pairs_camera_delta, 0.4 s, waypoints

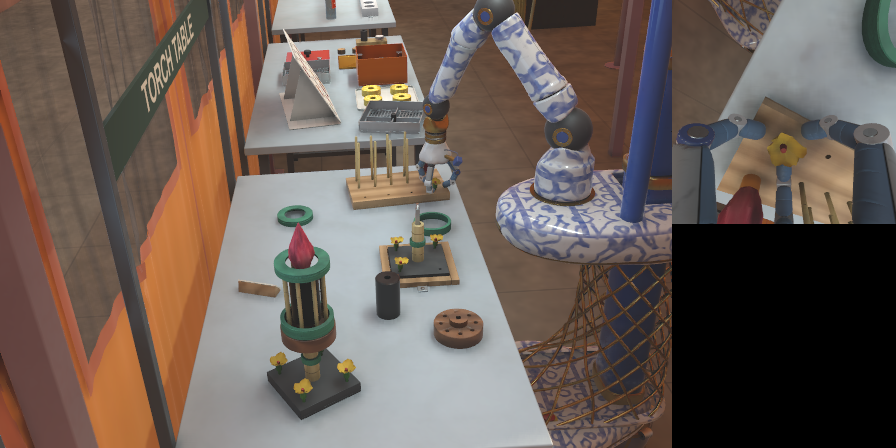R 286 -105 2108, 5 87 49, -99 10 -7, 43, tips 0 -30 133, 25 14 133, -25 15 134. Base. Camera 985, -6 -87 -49

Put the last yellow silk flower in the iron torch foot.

position x=+0 y=+1 z=+0 rotation rx=+0.0 ry=+0.0 rz=+0.0 grip=-1 thumb thumb_x=+0 thumb_y=+1 thumb_z=+0 index index_x=-2 index_y=-1 index_z=-1 middle middle_x=+1 middle_y=-1 middle_z=-1 | base forward=+0 left=+0 turn_left=+0.0
